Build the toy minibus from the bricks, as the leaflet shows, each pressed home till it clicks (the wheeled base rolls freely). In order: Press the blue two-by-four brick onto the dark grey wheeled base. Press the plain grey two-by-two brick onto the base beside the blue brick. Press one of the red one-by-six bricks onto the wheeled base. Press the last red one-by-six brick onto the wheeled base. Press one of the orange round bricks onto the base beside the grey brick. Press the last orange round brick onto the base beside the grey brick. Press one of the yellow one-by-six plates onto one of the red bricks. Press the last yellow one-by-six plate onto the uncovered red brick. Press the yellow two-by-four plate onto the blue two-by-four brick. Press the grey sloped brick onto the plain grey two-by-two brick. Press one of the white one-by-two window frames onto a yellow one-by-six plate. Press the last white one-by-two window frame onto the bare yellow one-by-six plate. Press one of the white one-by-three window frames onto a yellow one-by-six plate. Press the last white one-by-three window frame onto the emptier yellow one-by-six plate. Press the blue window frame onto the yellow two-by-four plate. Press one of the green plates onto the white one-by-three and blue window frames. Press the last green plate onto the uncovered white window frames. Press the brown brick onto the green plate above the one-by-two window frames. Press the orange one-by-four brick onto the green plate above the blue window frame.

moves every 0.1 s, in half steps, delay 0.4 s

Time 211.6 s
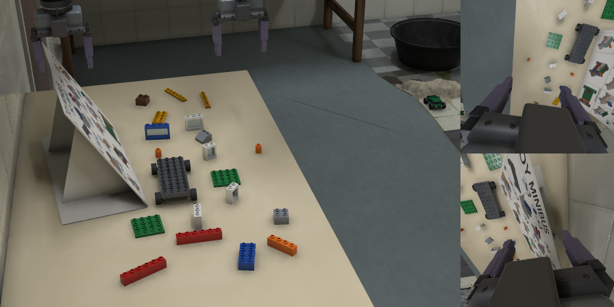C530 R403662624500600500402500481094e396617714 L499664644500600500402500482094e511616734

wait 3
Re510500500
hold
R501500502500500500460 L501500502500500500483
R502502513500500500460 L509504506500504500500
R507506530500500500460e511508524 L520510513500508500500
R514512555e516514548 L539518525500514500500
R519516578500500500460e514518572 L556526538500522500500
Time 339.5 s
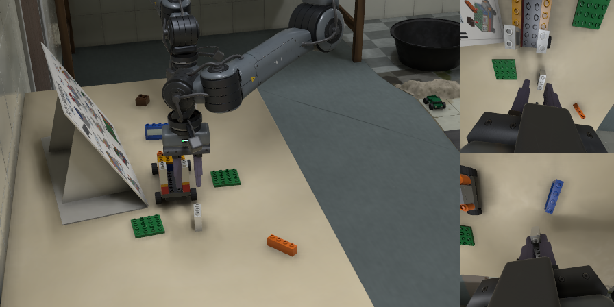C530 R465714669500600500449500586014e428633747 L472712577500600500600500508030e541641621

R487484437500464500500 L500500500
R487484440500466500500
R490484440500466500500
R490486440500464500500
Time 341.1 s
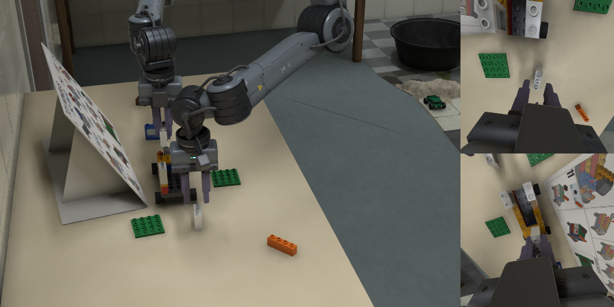C530 R455702618499600500400499494014e446644707 L474718574500600500600500507030e544640616

R501516502
hold
R499500498
hold
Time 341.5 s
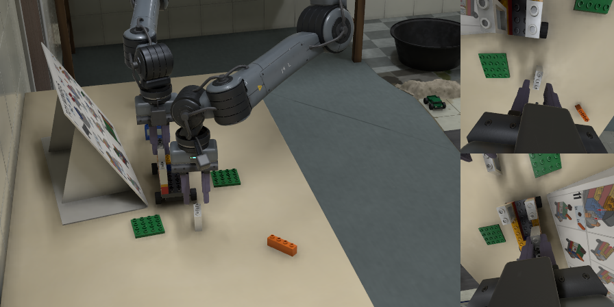C530 R453710611499600500401500486014e443643699 L474718574500600500600500507030e544640616

R500500500 L500502500
R499504498 L500510500
R498510497 L501520502
R500510497 L501534502
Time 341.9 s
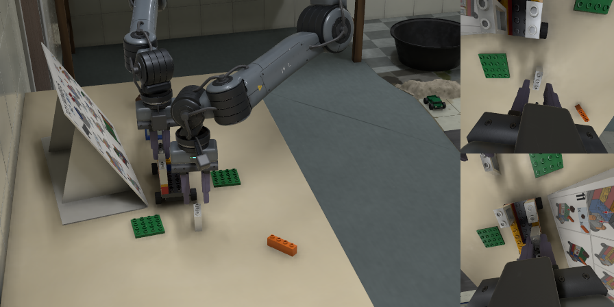C530 R453712611500600500401500486014e442643699 L474718574500600500600500507030e544640616

R500506500 L500544500
R500506500 L502540499
R500506500 L500526500500500500470
R500508503502498499500 L498514501
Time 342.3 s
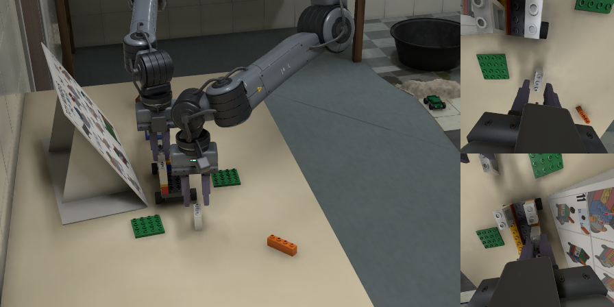C530 R453713611500600500401500486014e442643698 L474721574500600500600500507030e544640615

R499512506
R499516508
R500516507
hold
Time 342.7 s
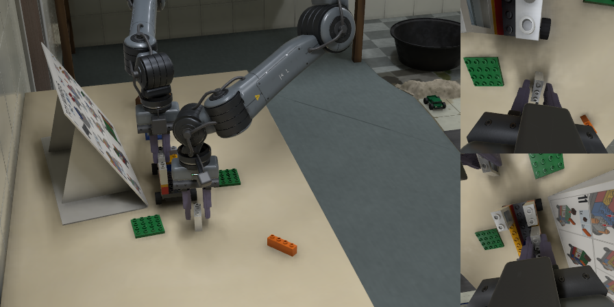C530 R453714610500600500401500486014e442643698 L475729574500600500600500507030e544639612

hold
hold
hold
hold
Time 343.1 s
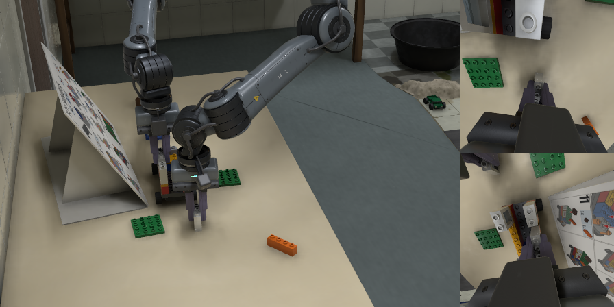C530 R453715611500600500401500485014e442643698 L474729574500600500600500507015e544638612

hold
hold
L502500503
hold
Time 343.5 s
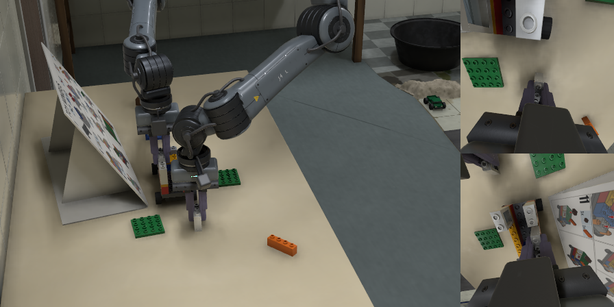C530 R453715610500600500401500485014e442643698 L474729574500600500600500507015e544638612

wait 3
R499510506
R500506503500500500510
R500504503500500500509
hold
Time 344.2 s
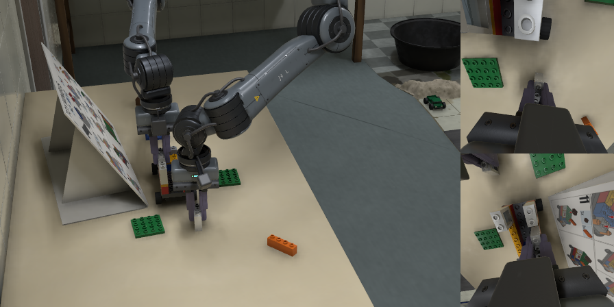C530 R453715610500600500401500485014e442643698 L474729575500600500600500507015e544639612

hold
R500504500
hold
R500498500
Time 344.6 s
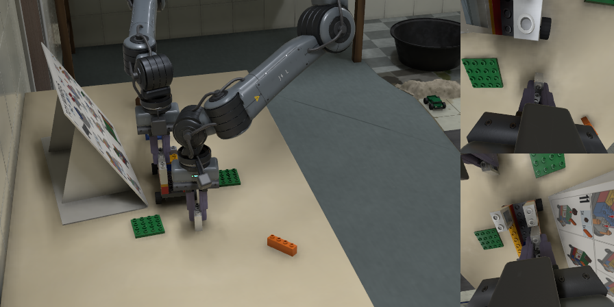C530 R453715611500600500401500485014e442643698 L475729575500600500600500507015e544639612

R500486500
R500470500
R500450513
R497440530500504500506
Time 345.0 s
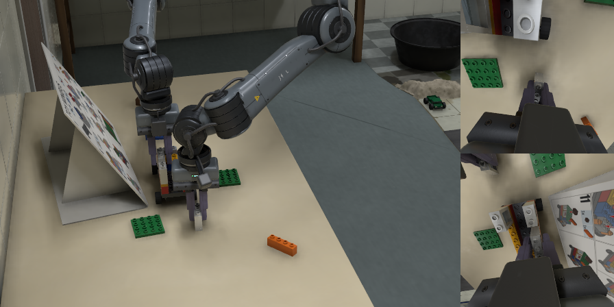C530 R453715611500600500401500485023e442643698 L475729575500600500600500507015e544639612

R495458536500514500500
R496482531501524502500
R496496528501532502500
R496502528500536500500 L500498500
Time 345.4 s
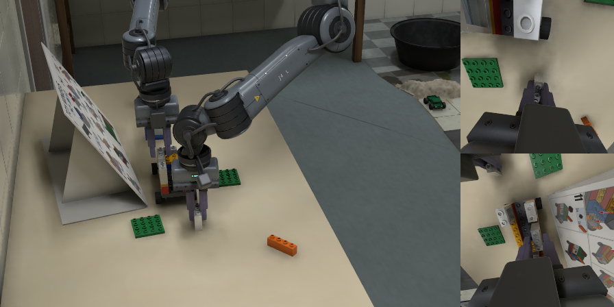C530 R453709612500600500401500485023e444643700 L475729575500600500600500507015e544639612

R495506534500536500500 L500488500
R495510539500536500500 L500474500e502506516
R494512542500536500500 L500448503
R495514546500536500500 L497426510
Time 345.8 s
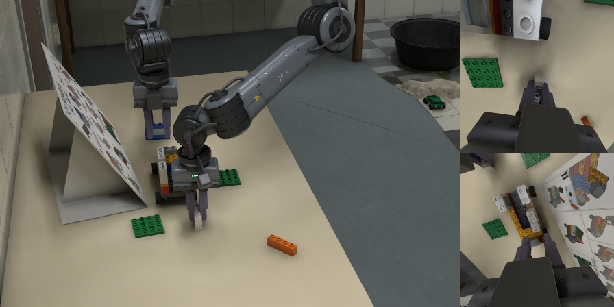C530 R452703619500600500400500501029e446644708 L475729575500600500600500507015e544639612

R495514546500536500500 L494414519
R493514548500536500500 L492414536
R492514549500536500500 L486428558500498497500
R493514548500536500500 L482444576500494497500
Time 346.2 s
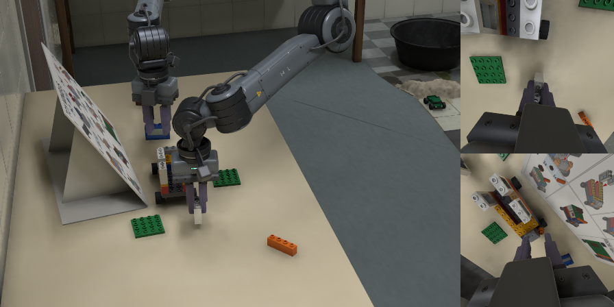C530 R451705627500600500404500529029e445644717 L474723575500600500600500507015e545640615

R493514548500536500500 L478458590500492500500
R493514548500536500500 L477474595500494500500
R493516548500536500500 L475496597502494499500
R494514545500536500500 L475516589502494499500
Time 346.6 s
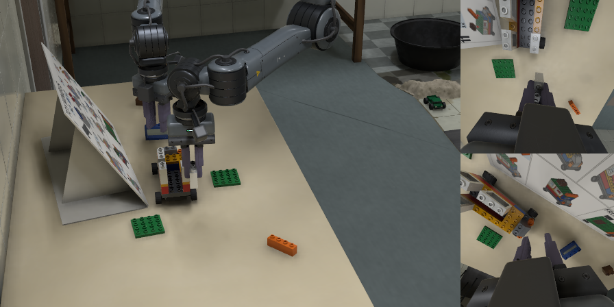C530 R450708638500600500416500554029e444642727 L472705583500600500600500507015e538643631

R495514546500536500500 L481544564500496500500
R495514546500536500500 L489564536
R494514545500536500500 L500558513
R492514546500536500500e501482537 L501538502
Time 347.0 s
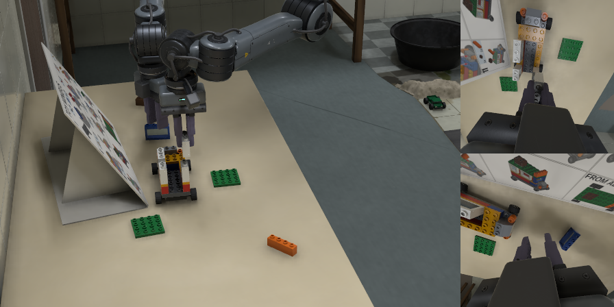C530 R448711648500600500434500576029e444639737 L467699603500600500599500513015e537643645

R495514549501534502500e502480536 L500518500
R492514549501534502500e515480534
R497512542500534500500e524482532
R495510536500530500500e522484526
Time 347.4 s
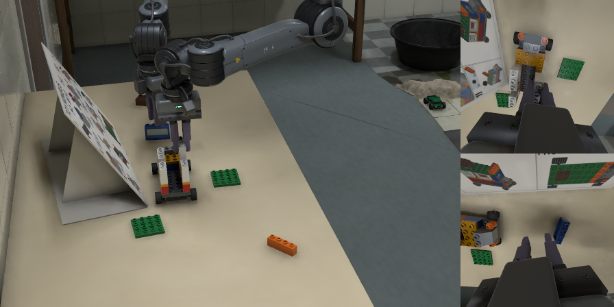C530 R447714658500600500458500591029e446635746 L465710613501600499599500514015e544644634

R495508526500520500500
R498506517500512500500
R499504508500506500500
hold
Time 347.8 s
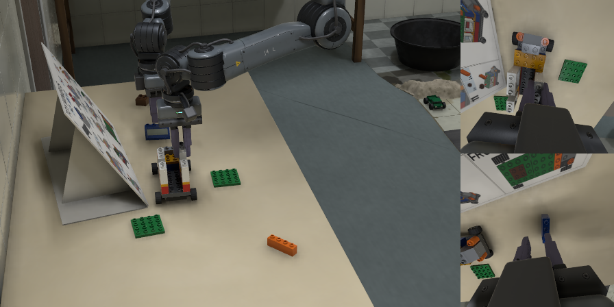C530 R446717669500600500483500599029e449631754 L465712613500600500599500515015e545643632

hold
hold
hold
hold
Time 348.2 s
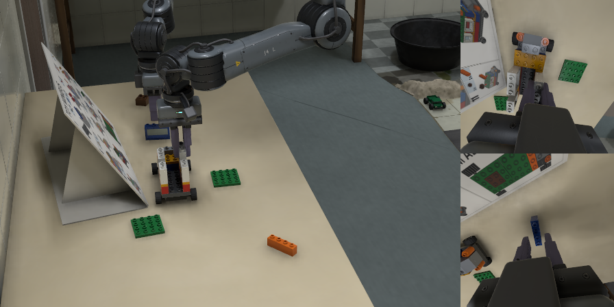C530 R445718673500600500495500600029e452629756 L465712613500600500599500515015e545643632

L499500498
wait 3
R500508500500502500500 L500506503
R499520498 L501510504
R499536498500502500500 L502510503
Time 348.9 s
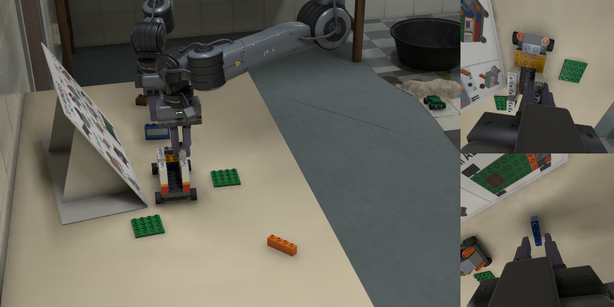C530 R445718673500600500495500600029e452629756 L465712612500600500599500515015e545643632

R499546498 L501506502
R500540500 L500506503
R500526500500500500471 L501506502
R500512500 L501508502
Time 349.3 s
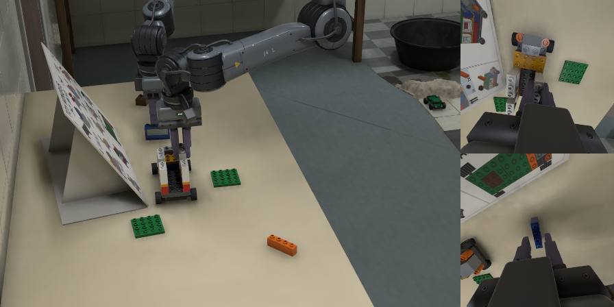C530 R444721673500600500496500600029e453630755 L465713613500600500599500515015e545643631

R500504500 L504510502
L504514502
L506516501502500499500
hold
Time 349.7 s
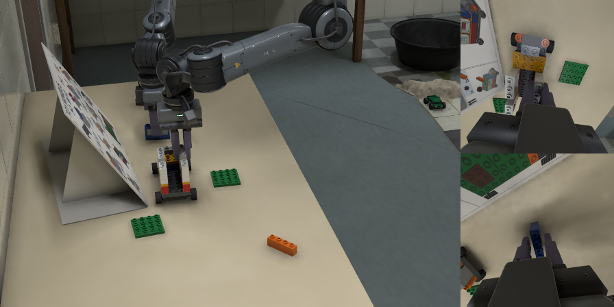C530 R444729673500600500496500600029e455631752 L465714613500600500599500514015e546643630

hold
hold
hold
hold
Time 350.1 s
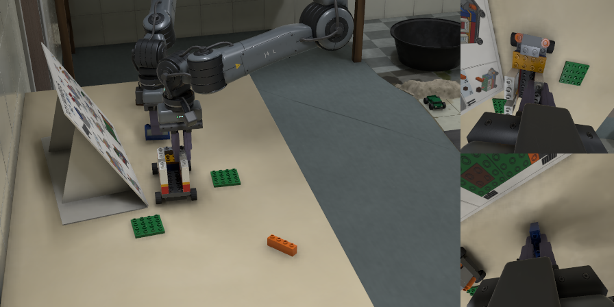C530 R444729672500600500496500600014e455631752 L465715613500600500599500514015e546643629

hold
hold
hold
hold
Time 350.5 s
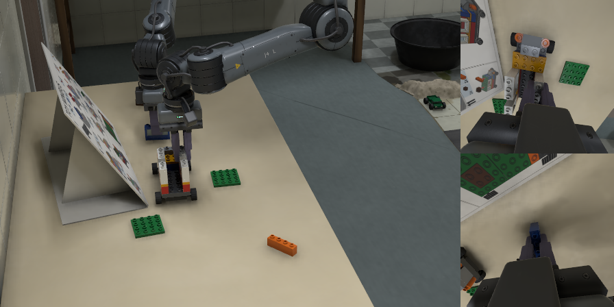C530 R444729672500600500496500600014e455632752 L465715613500600500599500514015e546643629

hold
hold
hold
L504510502
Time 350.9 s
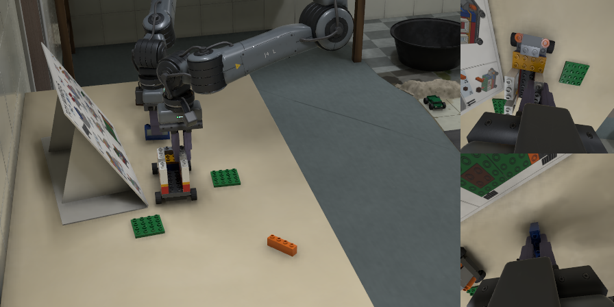C530 R444729672500600500496500600014e455632752 L465715613500600500599500514015e546643629

L501504502500500500510
L501504502500500500509
hold
hold
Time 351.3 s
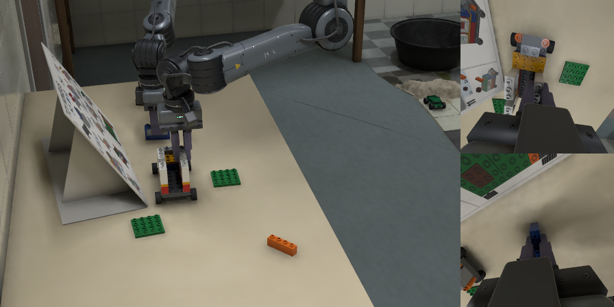C530 R444729672500600500496500600014e455632752 L465715613500600500599500514015e546643630

R500498500 L499498498
R500488500 L499484498
R501474494 L500470500
R506460475500498500500 L510454497
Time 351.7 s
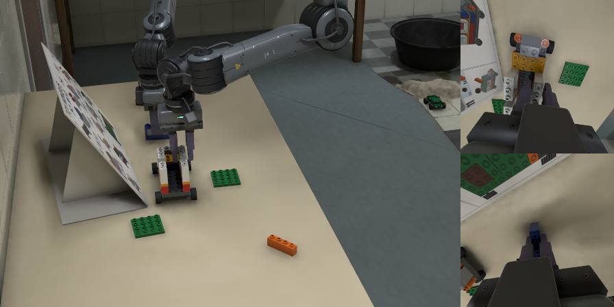C530 R444729673500600500496500600014e455632752 L465715613500600500599500515024e546643629

R513450450500496500500 L529448488
R519454426500496500500 L559476475
R526464408500494500500 L586510465
R528470401500494500500 L599524458
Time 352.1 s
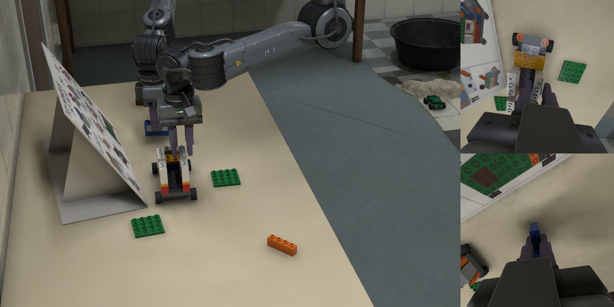C530 R445725672500600500496500600014e454631753 L465711613500600500599500514024e545643632

R526470402500494500500 L597524459499498498540
R526470405500494500500 L589524465500498500540
R528470404500494500500 L579522468500500500540
R524472409499494498500 L548524481500500500540e545492483
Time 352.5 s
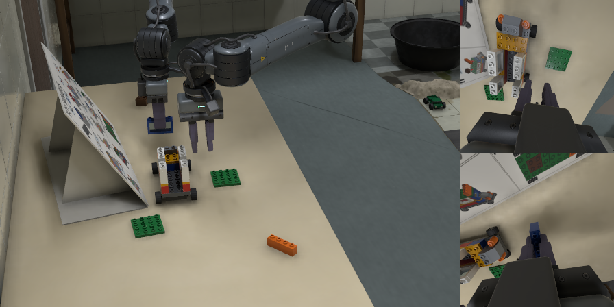C530 R449716654500600500492500600014e447636744 L480707607500600500599500515024e550644643

R520478420499494498500 L517524492500500500540e529494478
R513496450 L503518500502500499540e514496482
R506510475 Le504496492
R502512493 L498500501500500500500
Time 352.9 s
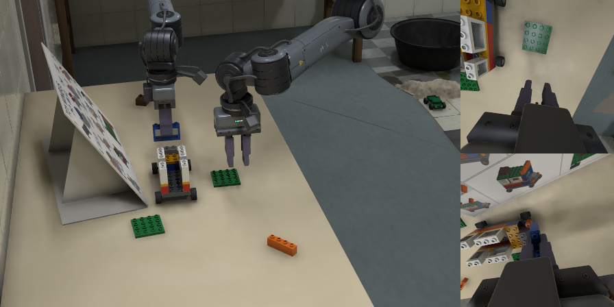C530 R455709633499600500487500599014e443643724 L498712600500600500599500515030e565642641

hold
L500500500
hold
hold
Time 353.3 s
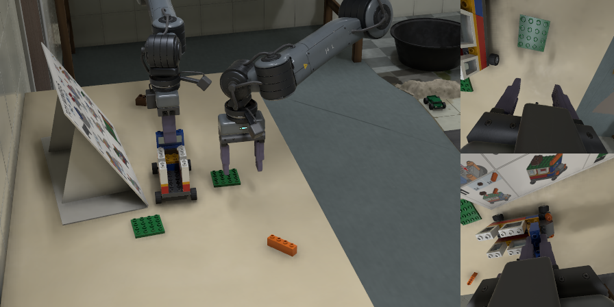C530 R457709623500600500485500599014e445644712 L499715599500600500599500515064e569641638

hold
R498510501
R498518501
R498520501
R498518501
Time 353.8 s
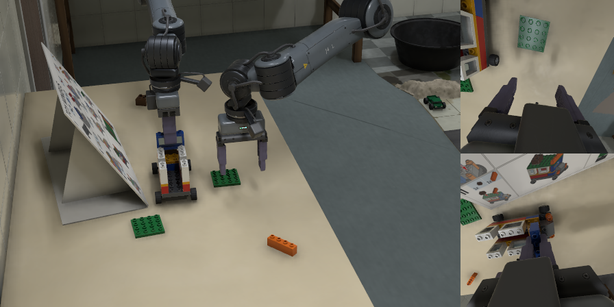C530 R458709623500600500485500599014e445644712 L499715599500600500599500515077e569641638

R500514503
R501508502
R500506500
R500506500
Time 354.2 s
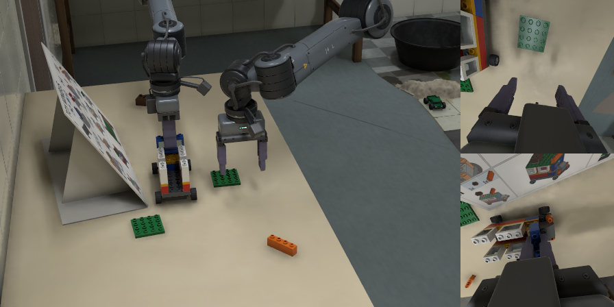C530 R457712624500600500485500599014e446644712 L499715599500600500599500515077e569641638

R500510503
R499514506503500500500
R499516508
R500516507
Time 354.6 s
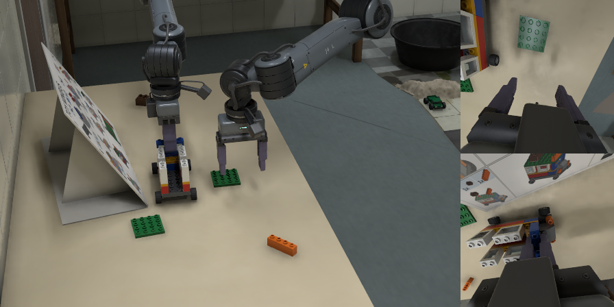C530 R457714624500600500485500599014e447644712 L499715599500600500599500515077e569641638

R499518508
hold
hold
R499512506
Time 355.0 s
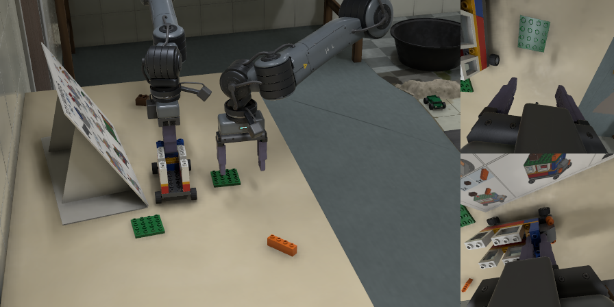C530 R457715624500600500485500599014e447644712 L499715599500600500599500515077e569641638

R500506503500500500510
R500504500500500500509
hold
hold
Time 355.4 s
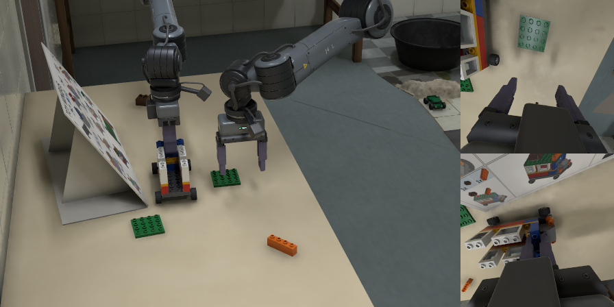C530 R457715624500600500485500599014e447644712 L499715599500600500599500515077e569641638

hold
hold
R500498500
R500486500
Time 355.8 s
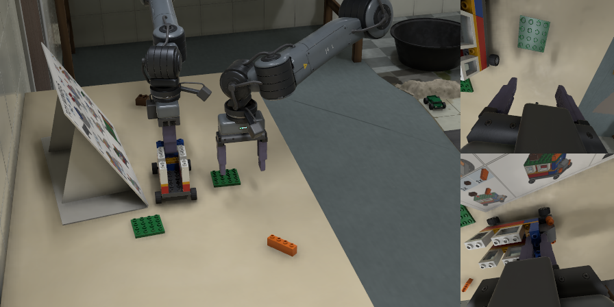C530 R457715624500600500485500599023e447644712 L499715599500600500599500515077e569641638

R500470500
R498452507
R494444522500494500522 L498500501
R484470552500482500500 L494502512
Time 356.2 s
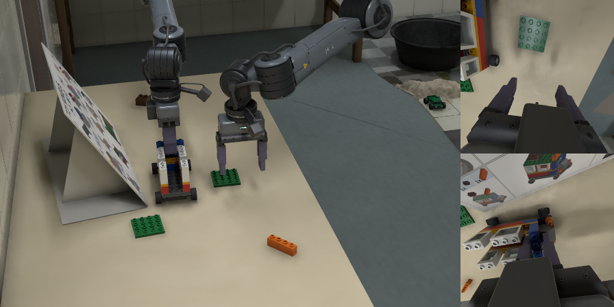C530 R457715624500600500485500599023e447644712 L499715599500600500599500515077e569641638

R478502580501472502500 L488506524
R474516598501468502500 L479514546
R473518601500468500500 L470518563
R473518601500468500500 L466518571
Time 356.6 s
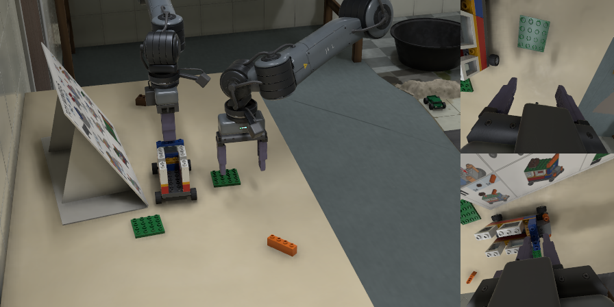C530 R457705626500600500483500599023e444643715 L499715599500600500599500515077e569641638

R472518599500466500500 L469518569
R471516597500466500500 L479514551
R472518599500468500500 L486508531
R474518598500468500500e514452578 L494504515
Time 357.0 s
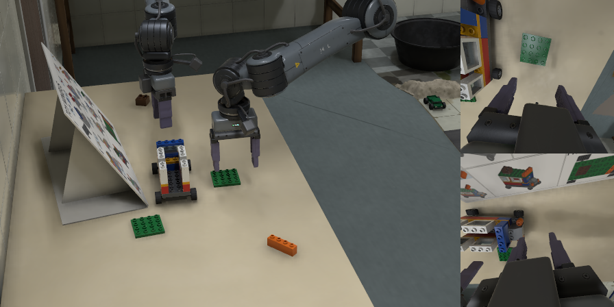C530 R451707645500600500462500592045e442640735 L494718609500600500599500515077e571640636

R472518599501468502500e509448571
R472516599501468502500e507446565
R475516599502468499500e495444559
R472518599500468500500e477444555
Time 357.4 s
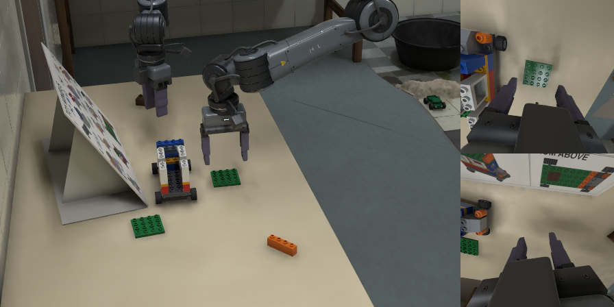C530 R444711670500600500437500578045e446627759 L489721620500600500599500515077e570640633

R469518599500468500500e463440551
R472516599500468500500
R472516596500468500500
R474516592500470500500
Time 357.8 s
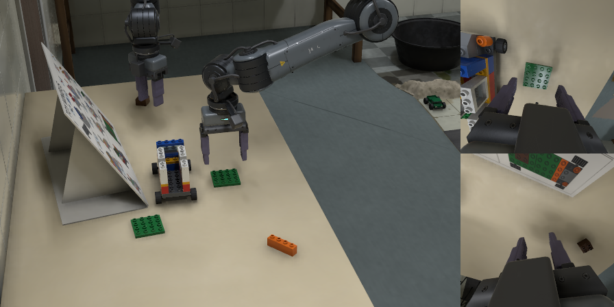C530 R439715690500600500421500562045e447618770 L489721621500600500599500515077e571640633

R477514582500474500500
R485510559500480500500
R491506534500488500500
R495502514
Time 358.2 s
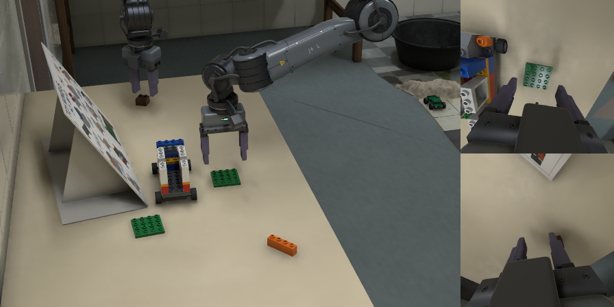C530 R433718711500600500409500541045e437605780 L489721621500600500599500515077e570640632

hold
R500500500
hold
L500502500
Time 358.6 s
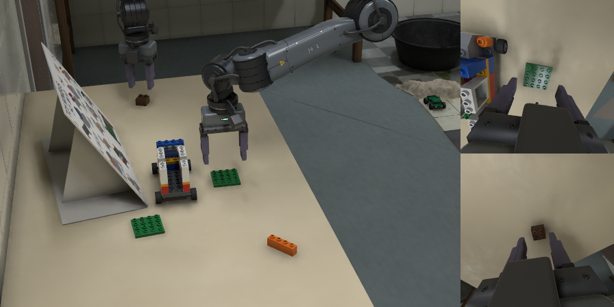C530 R429721725500600499403500526045e430597783 L489721621500600500599500515077e570640633

L500512500
L500526500
L500542500
L500552500
L500544500
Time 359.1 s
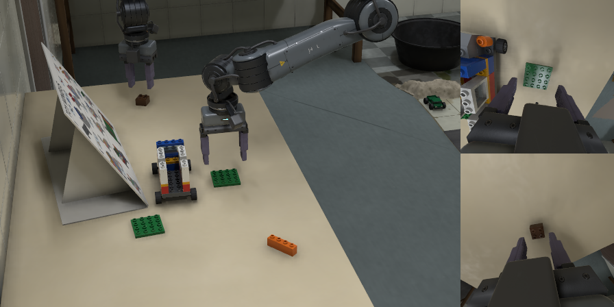C530 R429721725500600500403500526045e430596783 L489721621500600500599500515077e570640632

L500530500
L500516500
hold
hold
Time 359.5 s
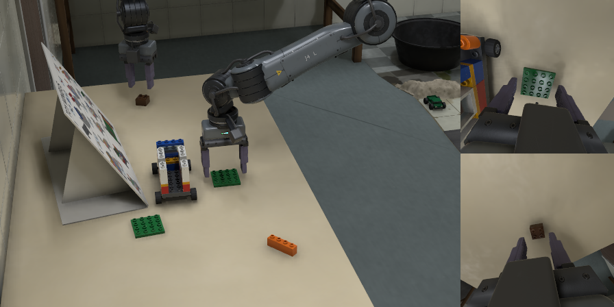C530 R429721725500600500403500526045e430596783 L489731620500600500599499515077e569640627

L500500500500500500473
hold
hold
hold
hold
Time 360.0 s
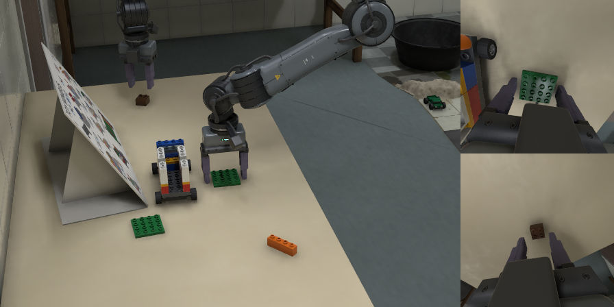C530 R429721725500600500403500526045e430596783 L489734620500600500599500515077e568640625

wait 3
L501488502
L501474502
L500452500
L494432499
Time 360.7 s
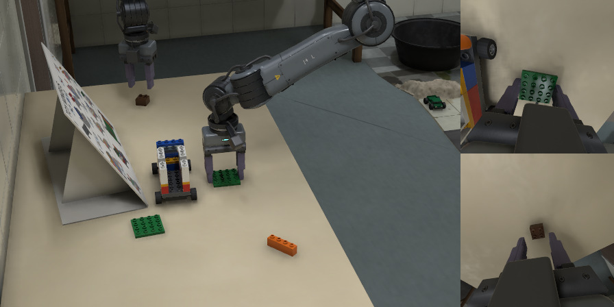C530 R429721725500600500403500526045e430596783 L489734620500600500599500515063e568640625

L484418499e493512568
L472414499e468516587
L450424497e438516577
L428438494e417514553
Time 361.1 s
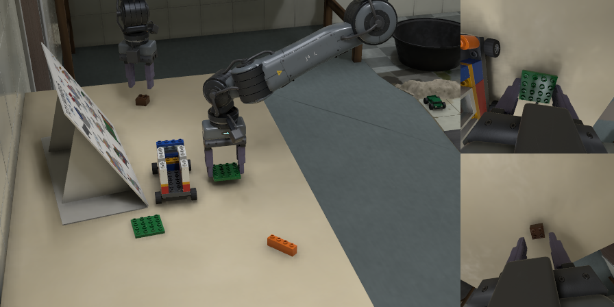C530 R429721725500600500403500526045e430596783 L489728620500600500599500515063e570640627

L413456491e409510519
L408472492e413506491
L417488493
L431504495
